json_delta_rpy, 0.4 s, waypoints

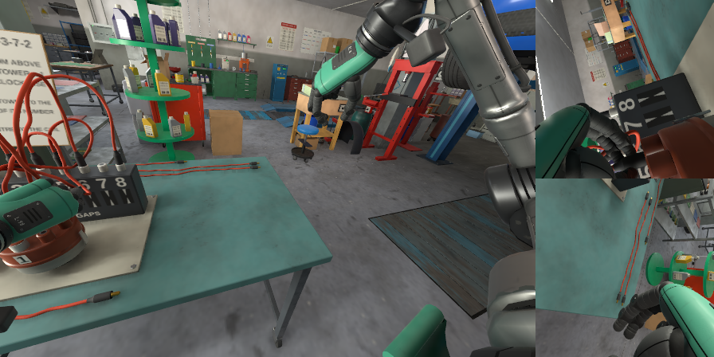R 458 -381 1149, 22 -57 -80, 67 68 -30, 24, tips 15 27 125, 24 66 125, 7 66 125, -10 41 66, -21 39 59. L 620 167 947, 89 29 -36, -35 93 -10, 7, tips 14 -37 123, 22 -60 125, 5 -59 124, -10 -43 56, -22 -42 51. Base. Head -30 22. Camera 179 -46 1235, 70 -46 -54, -49 -87 11

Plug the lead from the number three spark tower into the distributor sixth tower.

{"right": {"position": {"x": -0.2, "y": 0.0, "z": -0.3}, "thumb": {"thumb_x": 0.1, "thumb_y": 0.1, "thumb_z": 0.0}, "index": {"index_x": 0.0, "index_y": -0.6, "index_z": 0.0}, "ring": {"ring_x": 0.0, "ring_y": 0.0, "ring_z": -0.5}, "little": {"little_x": 0.3, "little_y": -0.1, "little_z": -0.5}}, "left": {"position": {"x": 0.2, "y": 0.0, "z": 1.7}, "rotation": {"roll": 0.1, "pitch": -0.1, "yaw": 0.0}, "grip": 0.00, "thumb": {"thumb_x": 8.0, "thumb_y": -32.0, "thumb_z": -16.6}, "index": {"index_x": -1.9, "index_y": 20.0, "index_z": -9.0}, "middle": {"middle_x": 0.0, "middle_y": 13.3, "middle_z": -7.1}, "ring": {"ring_x": -0.1, "ring_y": -0.3, "ring_z": -0.2}, "little": {"little_x": 0.6, "little_y": 0.8, "little_z": 0.6}}, "base": {"forward": 0.0, "left": -0.1, "turn_left": 0.0}, "head": {"pan": 2.2, "tilt": 0.0}}
